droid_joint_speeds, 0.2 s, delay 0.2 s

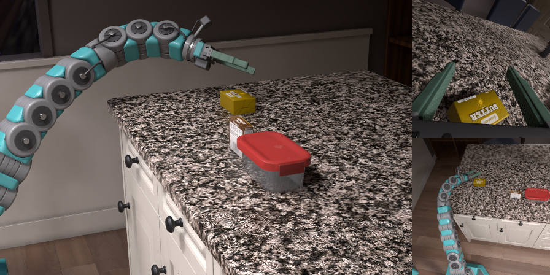R joints -11 12 -3 7 -56 23 -147, 807 -41 1012, 73 -64 -26, -53 -76 39, 80. Torso joints 208. Camera 167 -1603 1409, 30 90 -33, 95 -33 -3

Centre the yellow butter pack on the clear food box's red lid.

[0.06, 0.03, -0.10, 0.01, -0.09, 0.09, 0.30, 0.00, 0.000]
